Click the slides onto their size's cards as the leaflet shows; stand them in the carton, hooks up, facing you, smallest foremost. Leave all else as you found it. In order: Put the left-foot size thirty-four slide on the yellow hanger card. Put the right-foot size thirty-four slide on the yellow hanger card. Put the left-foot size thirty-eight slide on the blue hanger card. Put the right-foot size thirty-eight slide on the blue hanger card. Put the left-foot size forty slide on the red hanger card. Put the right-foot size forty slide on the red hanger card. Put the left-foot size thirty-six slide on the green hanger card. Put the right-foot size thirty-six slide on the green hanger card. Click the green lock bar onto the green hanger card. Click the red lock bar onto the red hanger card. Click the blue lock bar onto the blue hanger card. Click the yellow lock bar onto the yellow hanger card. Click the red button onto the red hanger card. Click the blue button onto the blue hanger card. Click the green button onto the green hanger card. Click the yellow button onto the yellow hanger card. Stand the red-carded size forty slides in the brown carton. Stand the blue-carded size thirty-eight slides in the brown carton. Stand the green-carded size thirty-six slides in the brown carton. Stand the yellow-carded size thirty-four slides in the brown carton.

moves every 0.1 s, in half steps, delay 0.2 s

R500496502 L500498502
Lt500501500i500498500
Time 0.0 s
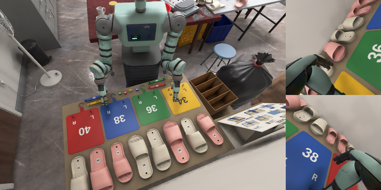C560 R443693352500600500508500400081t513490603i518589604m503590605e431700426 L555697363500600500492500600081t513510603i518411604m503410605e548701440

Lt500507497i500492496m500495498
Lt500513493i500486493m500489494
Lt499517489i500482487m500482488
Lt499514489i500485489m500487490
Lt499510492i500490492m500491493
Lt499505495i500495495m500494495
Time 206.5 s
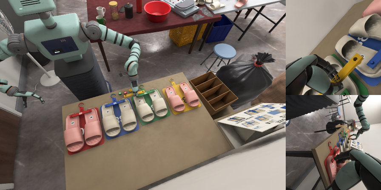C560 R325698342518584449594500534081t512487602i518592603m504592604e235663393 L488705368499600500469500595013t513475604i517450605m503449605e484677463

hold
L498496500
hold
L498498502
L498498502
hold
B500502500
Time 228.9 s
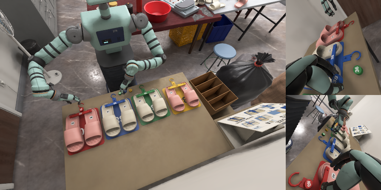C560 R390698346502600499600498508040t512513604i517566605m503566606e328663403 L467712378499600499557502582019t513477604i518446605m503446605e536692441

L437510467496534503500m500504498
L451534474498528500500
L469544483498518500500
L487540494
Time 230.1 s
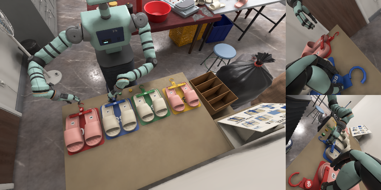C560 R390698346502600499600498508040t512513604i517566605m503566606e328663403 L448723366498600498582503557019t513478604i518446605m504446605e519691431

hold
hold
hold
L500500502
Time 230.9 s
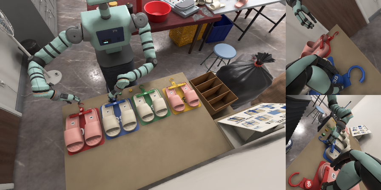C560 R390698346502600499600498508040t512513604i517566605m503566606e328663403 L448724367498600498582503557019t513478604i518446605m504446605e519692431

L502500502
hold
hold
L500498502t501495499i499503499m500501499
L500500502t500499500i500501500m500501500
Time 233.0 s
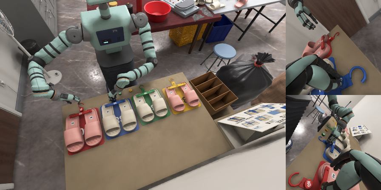C560 R390698346502600499600498508040t512513604i517566605m503566606e328663403 L448722367498600498582503557001t513469605i518457606m504453605e520691431

L503520504t500493497i500505498m500502499
L502518500500500500500t501489496i499507497m500503498
Lt502489496i499508497
hold
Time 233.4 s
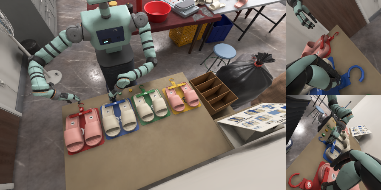C560 R390697347502600499600498508040t512513604i517566605m503566606e328663403 L448723367498600497582503557000t512466604i518458605m504456604e519691431

hold
L500492500
L502466502m500501500
L508438513500502500500t501498499i500500499m500496501
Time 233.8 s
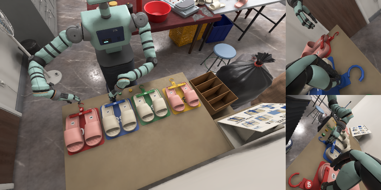C560 R390698346502600499600498508040t512513604i517566605m503566606e329664402 L449723367498600498582503557000t512465604i518459605m504458604e519691431

L518430531500506500500t501511501i501485502m500486502
L532456553502510500500t501520501i501480501m500481501e539494513
L543488568502514498500t501520501i500481500
L537510558502512498500t500514500i499488499m500489500
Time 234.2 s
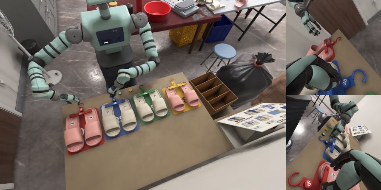C560 R390698346502600499600498508040t512513604i517566605m503566606e328663403 L451712371498600498584503555004t513468604i518452606m504450605e524687430

L526518542504508497500
L514512524
L506504509502502500500
hold
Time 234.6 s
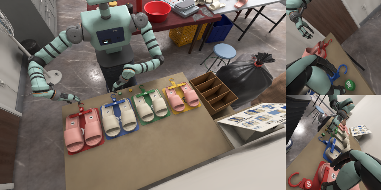C560 R390698346502600499600498508040t512513604i517566605m503566606e328663403 L458714382500600499587501549036t513485604i518437606m504437606e532690437

hold
L500508502500510500500
L500522502500522500500
L500536502500520500500
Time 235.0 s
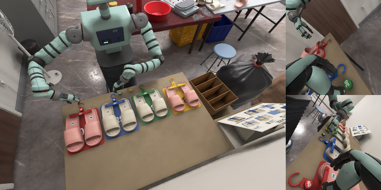C560 R390698346502600499600498508040t512513604i517566605m503566606e328663403 L458715382500600500588501547037t513485604i518436606m504436606e533690437

L500544502500514500500
L501538504500508500500
L501526504t500497500i500504500m500503500
L500512502t500494500i500506500m500506500
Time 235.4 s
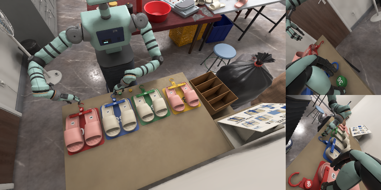C560 R390698346502600499600498508040t512513604i517566605m503566606e328663403 L458723382500600500594500535037t513485604i518436606m504436606e531692438

L500504502
Lt500495500i500506500m500506500
Lt500496500i500506500m500506500
Lt500496500i500506500m500506500
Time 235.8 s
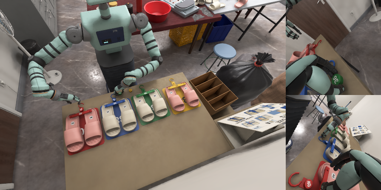C560 R390698346502600499600498508040t512513604i517566605m503566606e328663403 L457726382499600500594500535027t513481604i518441606m504441606e530694440

L502498502t500496500i500507500m500506500
Lt500499499i500502499m500501499
Lt500494499i500504499m500501499
Lt501490497i500505497m500502498
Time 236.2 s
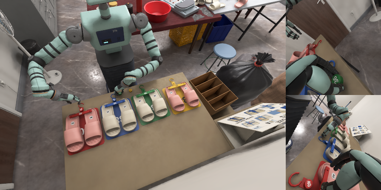C560 R390698346502600499600498508040t512513604i517566605m503566606e328663403 L457726382499600500594501535020t513479605i518446606m504446606e530694440

Lt501488497i500507498m500503499
L500492502t500492498i500505498
L502466502t500493499i499504499
L509440503t500494499e512476486
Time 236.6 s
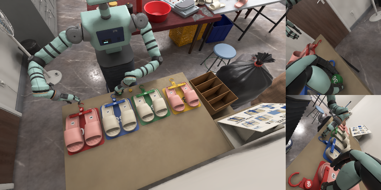C560 R390698346502600499600498508040t512513604i517566605m503566606e328663403 L458726382500600500594500535018t513477604i518447605m504446605e530694440

L532434508e530472495
L561440511500498500500t501492498i500505499e548468508
L584462513t501491498i500506499e558476526
L598486515500498500500t501489497i500507498e560486542
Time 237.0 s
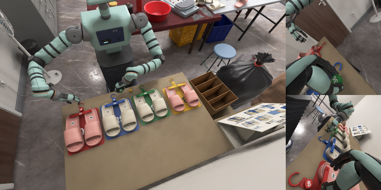C560 R390698346502600499600498508040t512513604i517566605m503566606e328663403 L462715383500600500594500535019t513478604i517447605m503446605e534690438

L602498516m500504499e558490551
L602500516502496498500i499508498m500505499e552488552
L602498516m500505498
L598502515500498498500
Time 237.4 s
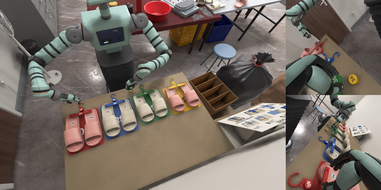C560 R390698346502600499600498508040t512513604i517566605m503566606e328664403 L483712386500600499593501537018t513477604i518447605m503446605e547686447

L575526513
L550548509500498500500
L525546506t501490498i500506498m500503499
L507532503t501492498i500505498
